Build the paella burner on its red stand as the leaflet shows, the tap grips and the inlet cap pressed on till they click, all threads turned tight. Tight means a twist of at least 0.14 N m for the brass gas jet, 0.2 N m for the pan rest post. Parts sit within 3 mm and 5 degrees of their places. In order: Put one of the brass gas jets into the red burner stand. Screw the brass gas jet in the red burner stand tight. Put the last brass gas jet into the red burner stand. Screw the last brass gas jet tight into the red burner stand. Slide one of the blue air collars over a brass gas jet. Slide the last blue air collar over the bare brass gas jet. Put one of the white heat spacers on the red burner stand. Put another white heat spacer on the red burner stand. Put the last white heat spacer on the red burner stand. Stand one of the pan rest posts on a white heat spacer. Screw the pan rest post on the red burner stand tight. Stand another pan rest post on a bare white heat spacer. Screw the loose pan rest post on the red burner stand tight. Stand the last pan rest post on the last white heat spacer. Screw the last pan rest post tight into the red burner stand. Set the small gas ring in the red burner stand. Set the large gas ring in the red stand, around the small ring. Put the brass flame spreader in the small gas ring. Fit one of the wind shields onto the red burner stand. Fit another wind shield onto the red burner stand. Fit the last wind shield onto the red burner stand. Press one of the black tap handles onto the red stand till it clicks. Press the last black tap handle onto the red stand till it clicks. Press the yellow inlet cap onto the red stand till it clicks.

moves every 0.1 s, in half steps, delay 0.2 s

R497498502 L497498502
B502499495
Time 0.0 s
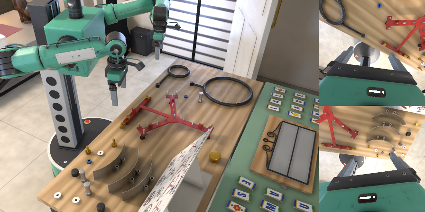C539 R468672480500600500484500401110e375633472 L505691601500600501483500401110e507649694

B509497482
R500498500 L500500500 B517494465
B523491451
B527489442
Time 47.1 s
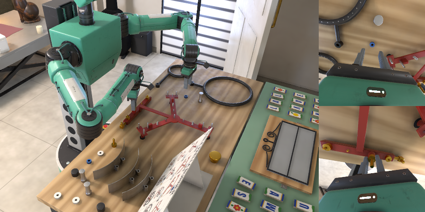C539 R475742547499600500480500402022e437694464 L547736591500600500452500412042e544676685

R501498502501600497500e499510503
R501498502501578497500
R501498502499552498500
R501498502499528498500
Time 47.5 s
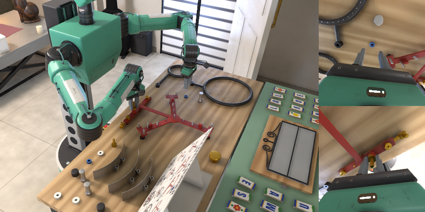C539 R475742547499600500416499445022e437698465 L547736591500600500452500412042e544676685

hold
hold
R498498501500500500500
hold
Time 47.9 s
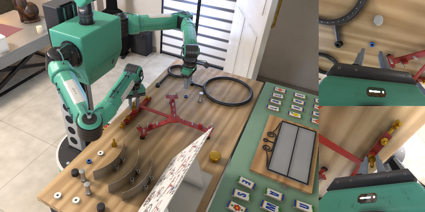C539 R475742547499600499406499466023e437698465 L547736591500600500452500412042e544676685

hold
hold
R498498501500500500510
R498498501500500500509
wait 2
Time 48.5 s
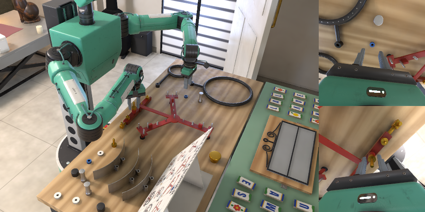C539 R475742547499600499406499466033e437698465 L547736591500600500452500412042e544676685

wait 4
R497500499502502499500
hold
hold
hold
R500472500500492500500
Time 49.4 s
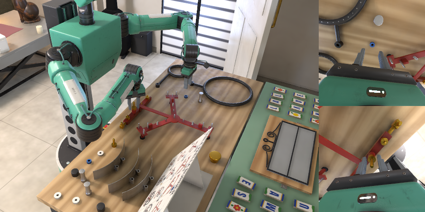C539 R475742547500600500406500467032e437699464 L547736591500600500452500412042e544676685

R499440498500484500500
R493420488499478498500e499432485
R486416471500474500512e480414477
R476434440498472501500e439438458
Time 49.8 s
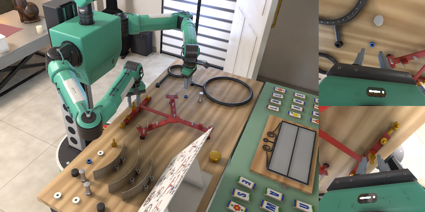C539 R475735547500600500408500462032e438695464 L547736591500600500452500412042e544676685

R469462414500472500500
R464482401501472502500
R462494397499472503500
R463500399498470501500
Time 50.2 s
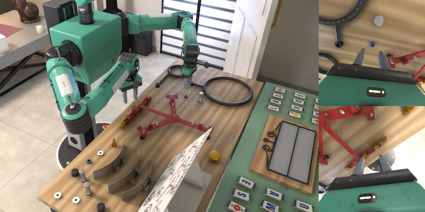C539 R470721532500600500419500441044e418682453 L547736591500600500452500412042e544676685

R463506399500470500500
R464512401500472500500
R465520403498472501500
R471534418498472501500
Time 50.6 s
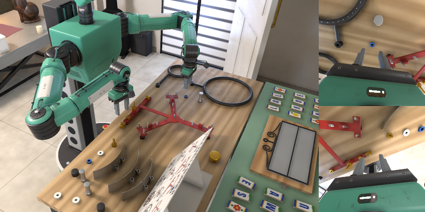C539 R463722512500600500433500426044e397682449 L547736591500600500452500412042e544676685

R476546435500476500500
R485548465500484500500
R494542489498492501500
R500524500
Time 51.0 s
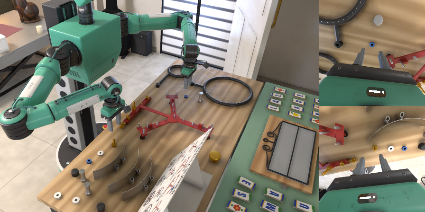C539 R456729493500600500449500414044e375682449 L547735591500600500452500412042e544676685

hold
hold
hold
hold
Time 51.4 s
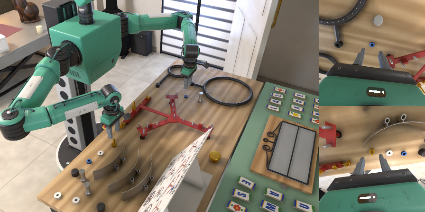C539 R456735491500600500452500412044e373684450 L547736591500600500452500412042e544676685

R499498503
R500498504
hold
hold
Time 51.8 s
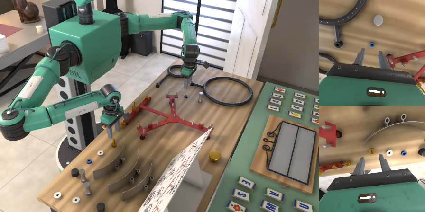C539 R456735492500600500452500412044e374684450 L547736591500600500452500412042e544676685

hold
R496520502
R493544504502500499500
R495556503
R496554502
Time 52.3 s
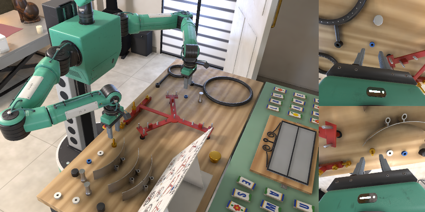C539 R456737492500600500452499412044e374684450 L547736591500600500452500412042e544676685

R499548503
R499538503
R498528501
R498518501e504500498
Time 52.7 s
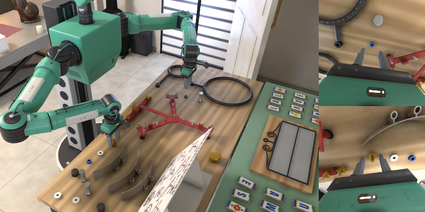C539 R455750492500600500452500412044e373688450 L547736591500600500452500412042e544676685

R498508501
hold
R499498503
hold
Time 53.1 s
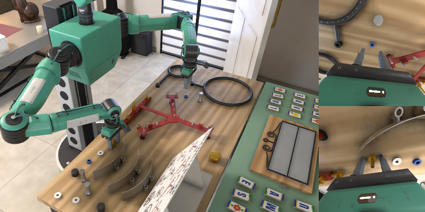C539 R455754492500600500452500412044e373688450 L547736591500600500452500412042e544676685

R498498501500500500460
R498498501500500500460
R498498501499500498466
hold
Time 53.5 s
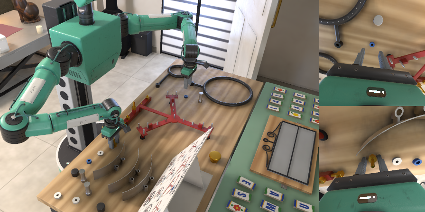C539 R455754492500600500452500412025e373688450 L547736591500600500452500412042e544676685

hold
hold
R501476502
R501450502500496500500
R501428506500480500500
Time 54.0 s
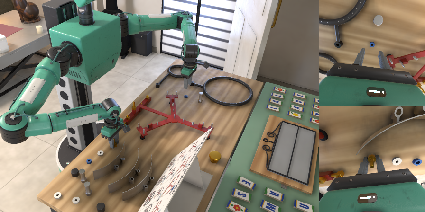C539 R455754492501600500452500412024e373688450 L547736591500600500452500412042e544676685

R504418516501462502500
R513426536501438502500
R523442558500418500500
R530458572498410501500e590496494
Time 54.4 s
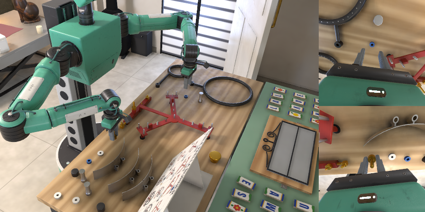C539 R456740494501600501466501406024e374685450 L547735591500600500452500412042e544676685

R532468580498408501500
R532476585500408500500
R531482586501408502500
R530486584501410502500
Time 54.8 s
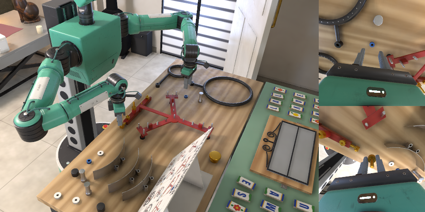C539 R462730508500600500532500405024e392684449 L547736591500600500452500412042e544676685

R532486585500410500500e610498527
R532486585500410500500e609496534
R532488585500408500500e607498542
R532488585502408499500e601500548
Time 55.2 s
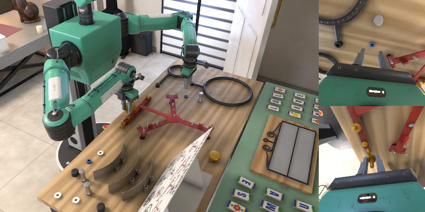C539 R469727527499600500586501448024e416685453 L547736591500600500452500412042e544676685

R531490586503410501500e596498550
R531496586501410502500
R531502583500408500500
R529518578502408499500
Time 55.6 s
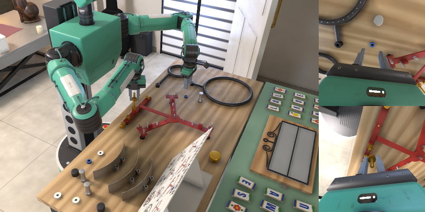C539 R477724546499600500599501516024e439684463 L547736591500600500452500412042e544676685

R526538568502414499500
R514558542502436499500
R502570517502460499500
R498560501502482499500
